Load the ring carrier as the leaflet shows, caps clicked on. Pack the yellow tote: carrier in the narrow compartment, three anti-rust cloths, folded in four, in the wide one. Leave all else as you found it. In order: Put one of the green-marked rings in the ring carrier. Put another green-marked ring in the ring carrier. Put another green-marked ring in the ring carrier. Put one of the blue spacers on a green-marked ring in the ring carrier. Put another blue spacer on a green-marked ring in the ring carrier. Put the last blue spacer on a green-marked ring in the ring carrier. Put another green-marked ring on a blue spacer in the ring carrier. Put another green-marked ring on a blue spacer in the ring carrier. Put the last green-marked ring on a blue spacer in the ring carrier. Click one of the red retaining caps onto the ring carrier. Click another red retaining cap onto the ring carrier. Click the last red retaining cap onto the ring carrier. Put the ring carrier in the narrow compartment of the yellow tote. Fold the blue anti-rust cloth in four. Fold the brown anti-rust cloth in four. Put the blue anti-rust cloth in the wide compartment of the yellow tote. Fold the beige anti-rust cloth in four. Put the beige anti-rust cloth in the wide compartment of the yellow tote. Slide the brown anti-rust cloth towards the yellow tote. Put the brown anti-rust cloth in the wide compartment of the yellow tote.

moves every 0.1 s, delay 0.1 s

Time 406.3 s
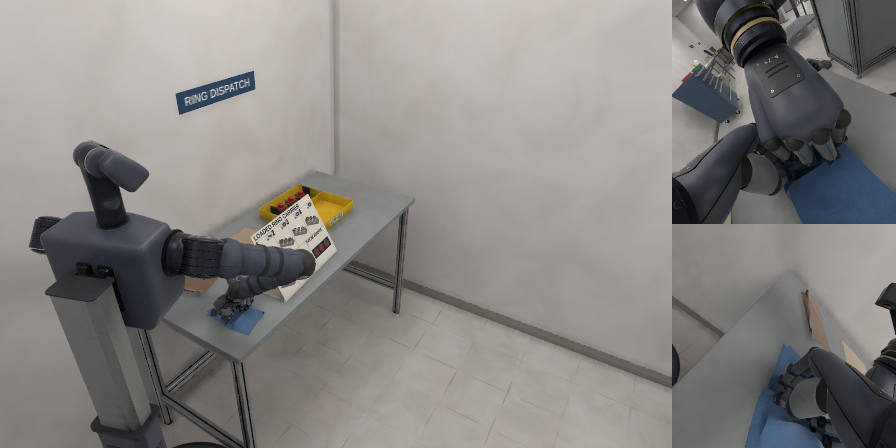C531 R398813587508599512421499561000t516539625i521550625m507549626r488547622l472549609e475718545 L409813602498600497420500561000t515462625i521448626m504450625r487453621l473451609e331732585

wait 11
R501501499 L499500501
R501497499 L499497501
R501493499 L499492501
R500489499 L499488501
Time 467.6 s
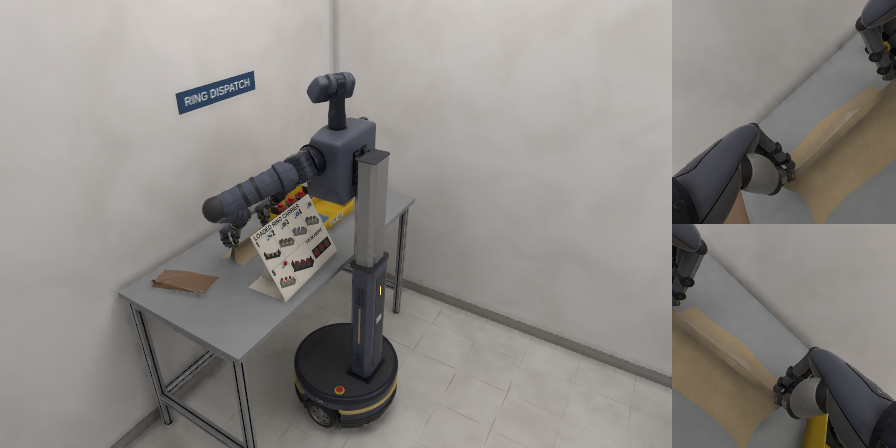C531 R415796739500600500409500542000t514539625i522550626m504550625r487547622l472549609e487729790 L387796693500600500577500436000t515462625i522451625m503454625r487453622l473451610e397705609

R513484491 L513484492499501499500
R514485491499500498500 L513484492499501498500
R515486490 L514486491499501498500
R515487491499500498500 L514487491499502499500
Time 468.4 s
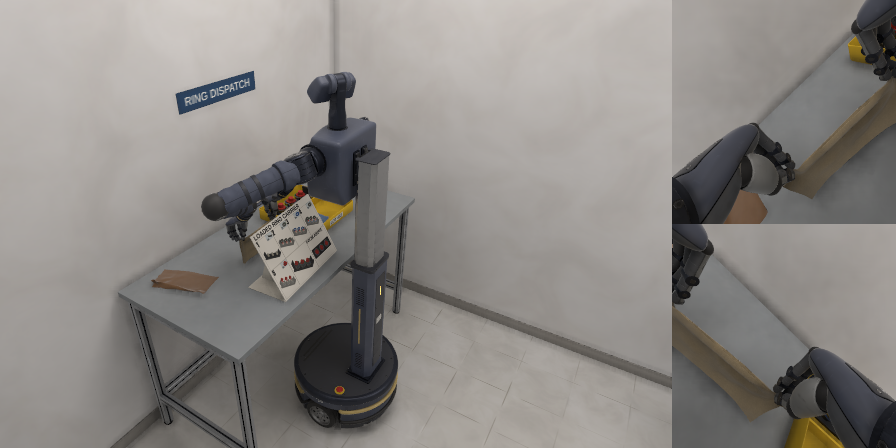C531 R426784731504600498409504541000t514539625i522550626m504550625r487547622l472549609e487727792 L397783686503600497575496434000t515462625i522451625m503454625r487453622l473451610e399698600

R502498499 L502498499
hold
hold
R500500500
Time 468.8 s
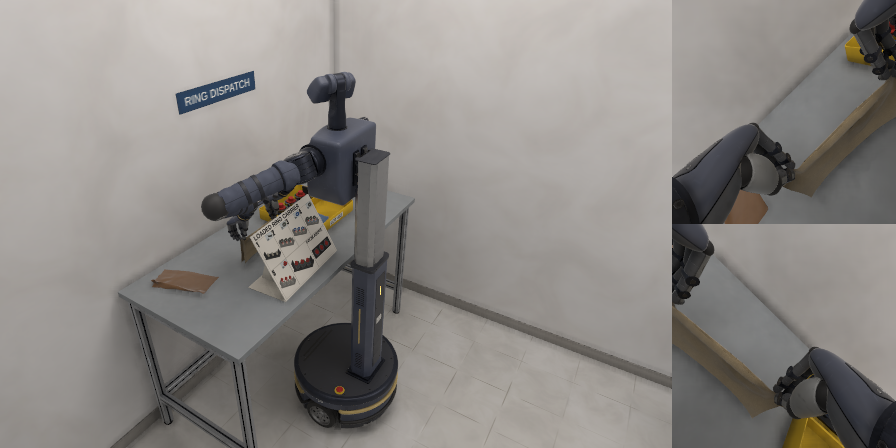C531 R427782731505600498409505541000t514539625i522550626m504550625r487547622l472549609e487727792 L399782686504600497574495433000t515462625i522451625m503454625r487453622l473451610e400698599

hold
hold
hold
hold
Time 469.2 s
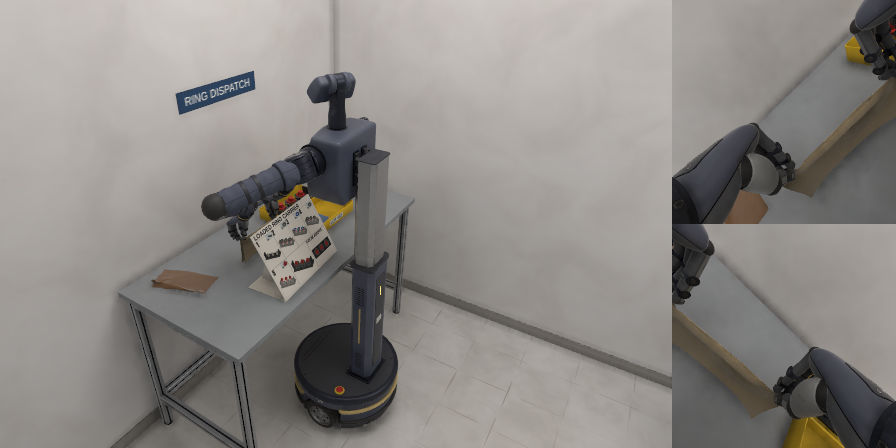C531 R427782731505600498409505541000t514539625i522550626m504550625r487547622l472549609e487727792 L399782686504600497574495433000t515462625i522451625m503454625r487453622l473451610e400698599

hold
hold
hold
hold
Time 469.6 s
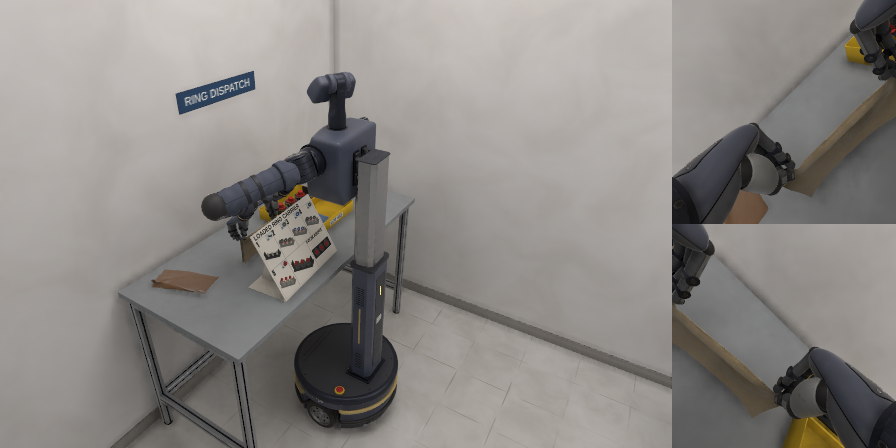C531 R427782731505600498409505541000t514539625i522550626m504550625r487547622l472549609e487727792 L399782686504600497574495433000t515462625i522451625m503454625r487453622l473451610e400698599

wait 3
R499502501499500499500 L499502500
R499505501 L498505501499500499500
R497509502499500498500 L497509502498500498500e495499508
R495512503499500497500 L495511503498500497500
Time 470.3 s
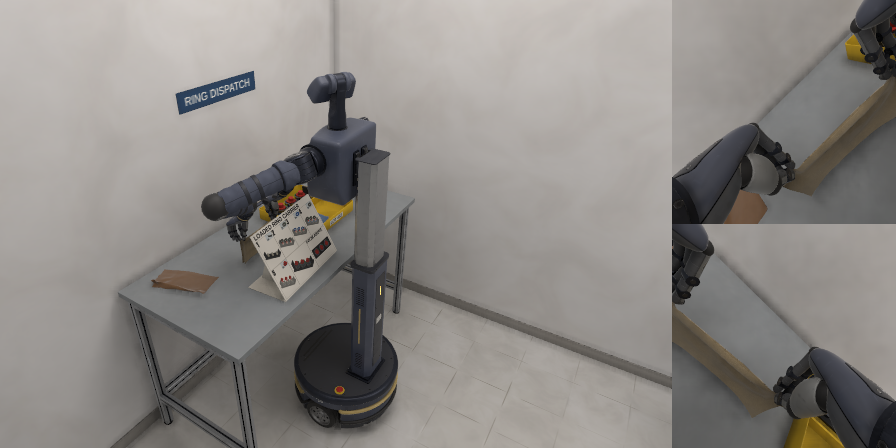C531 R427784731506600497409507541000t514539625i522550626m504550625r487547622l472549609e487727792 L398784686505600496574493433000t515462625i522451625m503454625r487453622l473451610e400698600

R492514505498500497500 L492514505498500497500
R490516507497500497500 L489516507498500496500
R487516510497501496500 L486516509498500496500
R484514511498500496500 L484514511498500496500
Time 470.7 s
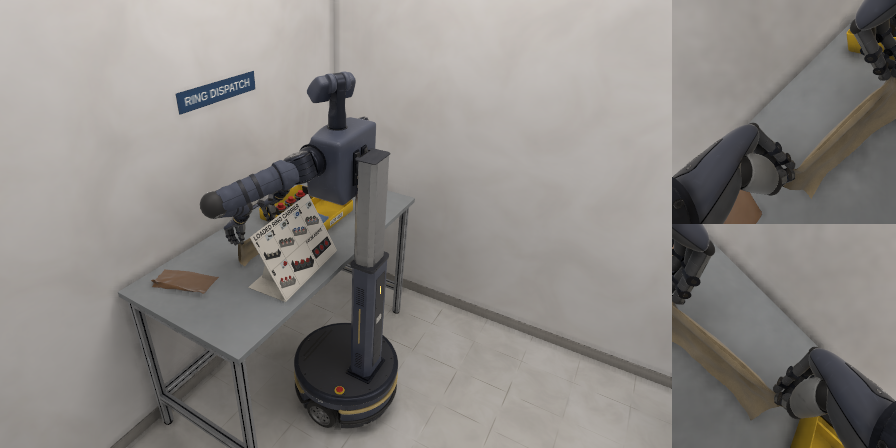C531 R423790733511599494410513541000t514539625i522550626m504550625r487547622l472549609e487728791 L394790688510599493574487434000t515462625i522451625m503454625r487453622l473451610e397699605

R481513512498500497500 L482513512498500497500
R480512513498500497500e492496498 L480512513498500497500
R481511513498500497500e491495498 L480511513498500497500
R481511513498500498500 L481511512498500497500
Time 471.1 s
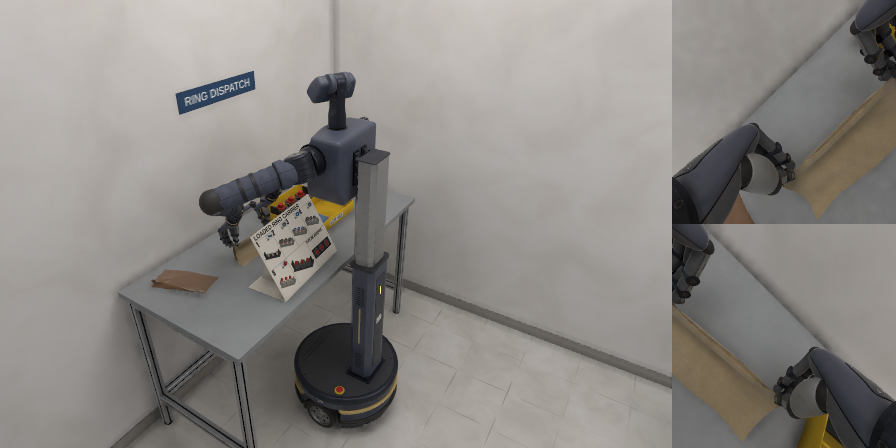C531 R415796738517598491410519540000t514539624i522550626m504550625r487547622l472549609e485727790 L386796694516598490573481434000t515462625i522451625m503454625r487453622l473451610e394701613

R482511513498500498500 L482511511498500498500e494501521
R483511512499500498500 L482511511498500498500e494500522
R484511511499500498500 L483511511498500498500e495500522
R484512511499500498500 L484511510499500498500
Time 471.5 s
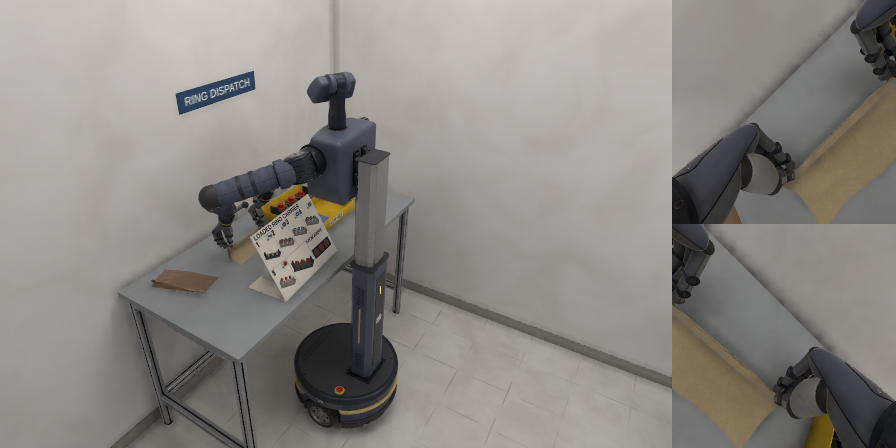C531 R407801743520597489411523540000t514539624i522550626m504550625r487547622l472549609e482726788 L379801698520597487572476435000t515462625i522451625m503454625r487453622l473451610e391701622

R484511510499500498500 L484511510499500498500
R485511510498500498500 L484512510499500498500
R485511510498500498500 L485511509498500498500
R486510510499500498500 L486510509
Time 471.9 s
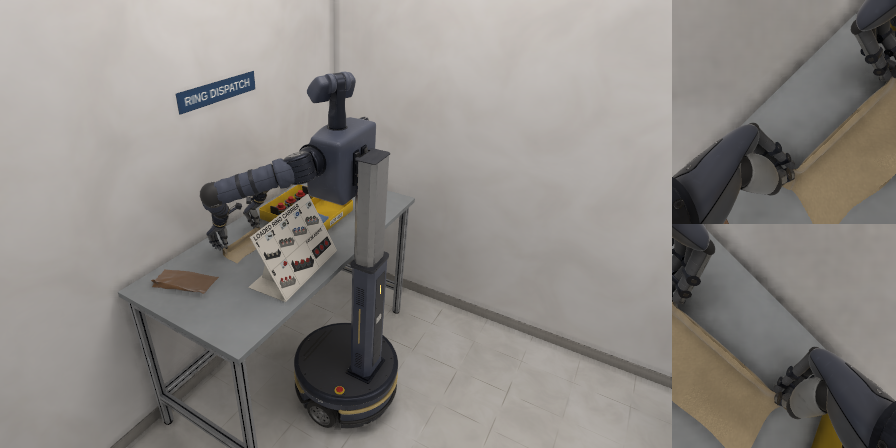C531 R401806747524596486412528539000t514539624i522550626m504550625r487547622l472549609e478727784 L372806703523596485571473435000t515462625i522451625m503454625r487453622l473451610e390703630

R488509508 L487509508499500499500
R489507507499500499500 L489507507499500499500
R492506506 L491505506
R493503505 L493504504500500499500
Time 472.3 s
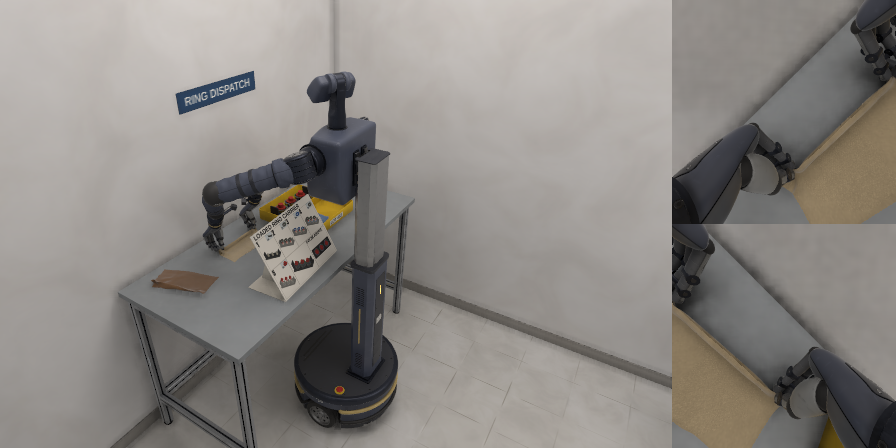C531 R395810751527595485413531539000t514539624i522550626m504550625r487547622l472549609e474727779 L367809706525595483570470436000t515462625i522451625m503454625r487453622l473451610e390705638

R496502504 L495502502
R497501502 L497501502
R499501501
hold
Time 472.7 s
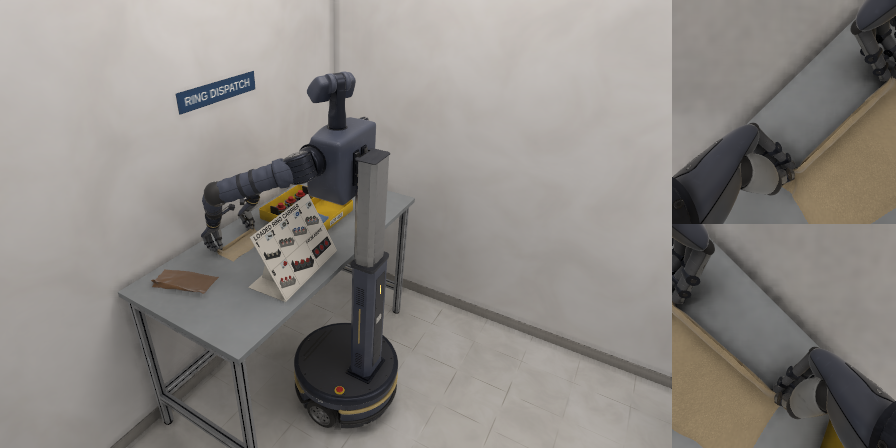C531 R394810752526595485413530539000t514539624i522550626m504550625r487547622l472549609e473727777 L365810707526595483570469436000t515462625i522451625m503454625r487453622l473451610e390707640

L500500499
R500500500500500499500
hold
hold
hold
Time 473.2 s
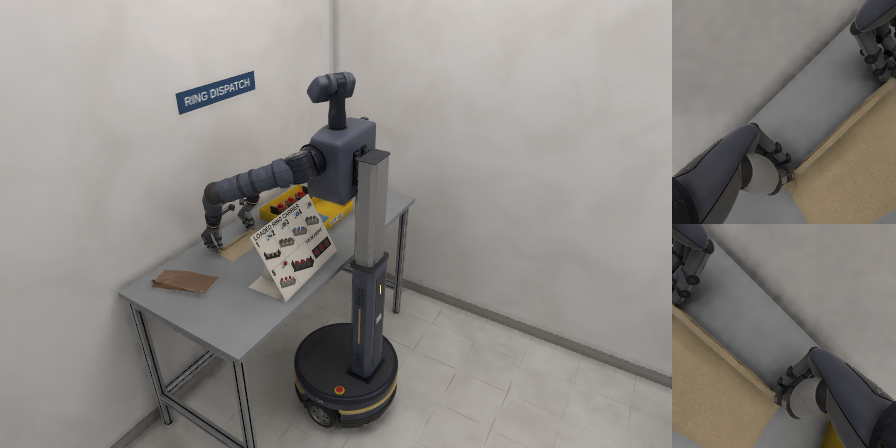C531 R394811752527595485413531539000t514539624i522550626m504550625r487547622l472549609e472727777 L365810707526595483570470436000t515462625i522451625m503454625r487453622l473451610e390707640

hold
hold
L500500499
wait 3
Rt505532484i497481491m501493496r500502500l500502500 Lt504467484i497517492m502506496r500498500l499498500
Rt503513493i499497497m500504499r500509500l498509501 Lt502486493i499502498m501495499r499489501l498490501
Rt502491499i499514501m500517501r500519501l499520501 Lt500508499i500485501m501480501r500484501l498482501
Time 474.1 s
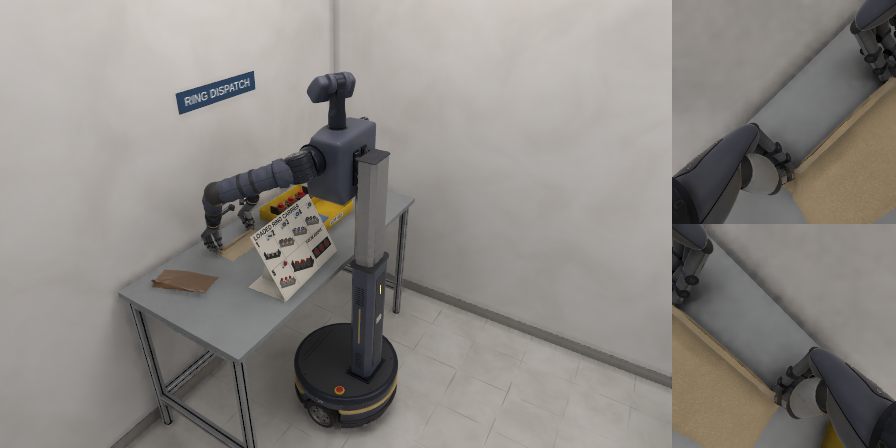C531 R393811752527595485413531539000t514539624i522550626m504551625r487549622l472550609e472727777 L365810707526595483570470436000t515461625i522450625m503453625r487452622l472450610e390707640

Rt501483500i499519500m500515500r499521501l500521500 Lt500517500i499480500m500481501r500482500l500480500
Rt501478502i499520499m500516501r501513499l502514499 Lt500521501i499479499m501484500r501490499l501488499
Rt500488501i500511499m500508500r501507499l502507499 Lt500512501i499489500m501490500r500490499l501493499
Ri500503500 Lt500503500i500497500m501495500r500494500l501496499
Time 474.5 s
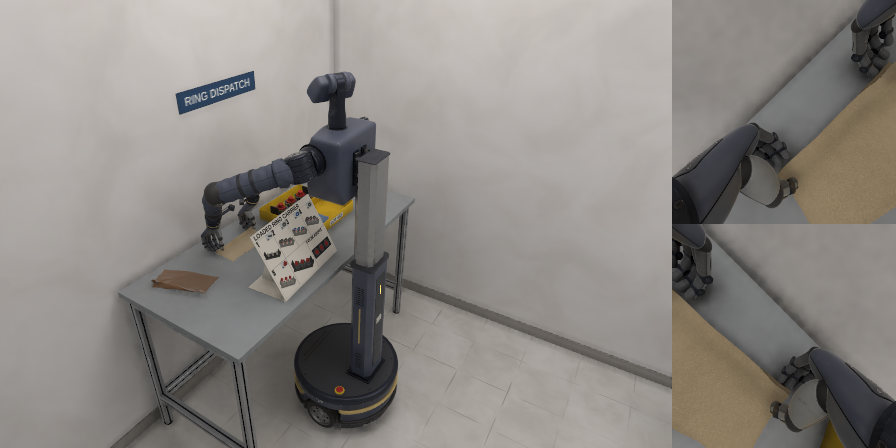C531 R394811752527595485413531539032t515523624i521571625m504569625r487569622l472572610e472727777 L365811707526595483570469436031t515477624i521429625m504432625r487433622l472430610e390707640

Rt500501500
Rt500501500
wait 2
R499499500 L499499501
R498499501 L498499502
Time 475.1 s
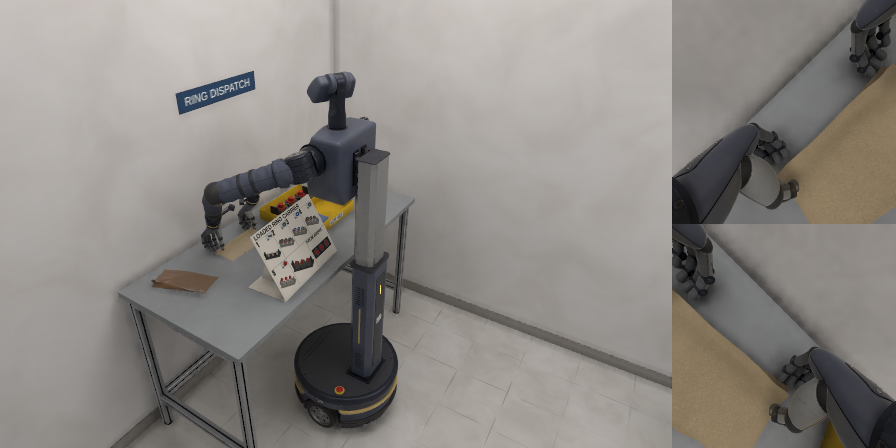C531 R394811752527595485413531539034t515522624i521571626m504572625r488571622l473574609e472727777 L365810707526595483570470436034t515478624i521428626m504429625r487428622l472426609e390707640

R496499503 L496499503
R494499505 L494499504
R491497506 L491497505
R490494506 L490494506
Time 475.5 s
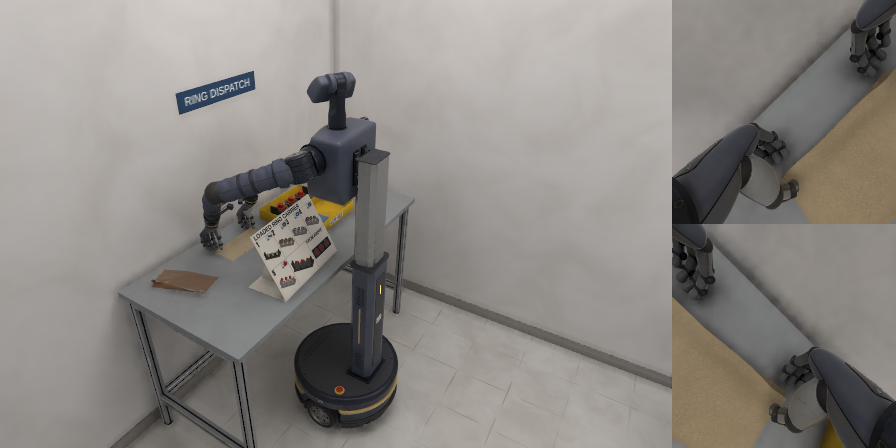C531 R391810753527595485413531539034t515522624i521571626m504572625r488571622l473574609e471727776 L363810708526595483570469436034t515478624i521428626m504429625r487428622l472426609e391707641

R491491506 L491491507
R493488506 L493488506e498492504
R495485504 L495485503e496489502
R497483502 L496483502
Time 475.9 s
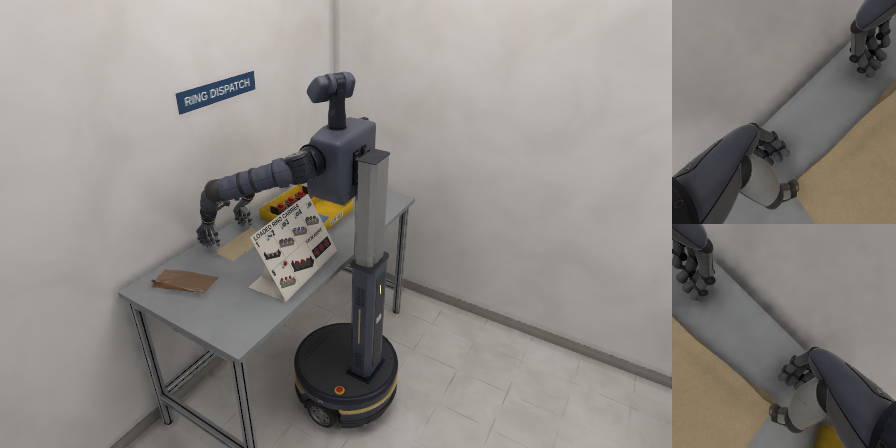C531 R388806756527595485413531539034t515522624i521571626m504572625r488572622l473574609e469725775 L359806711526595483570470436034t515478624i521428626m504429625r487428622l472426609e390706644

R499483501e499491509 L499483500
R500485500e500491509 L501485500
R501490499 L501490500
R501493499 L500493500
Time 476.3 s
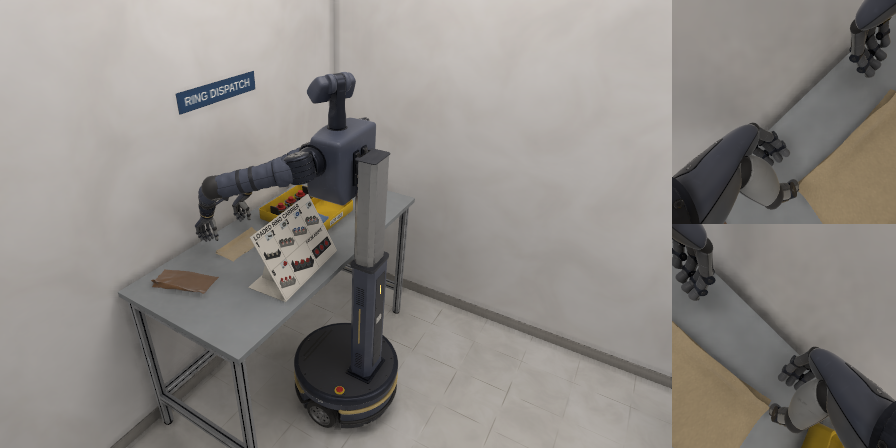C531 R387799756527595485413531539034t515522624i521571626m504572625r488572622l473574609e469721778 L359799711526595483570470436034t515478624i521428626m504429625r487428622l472426609e389701642

hold
hold
R500500500
hold
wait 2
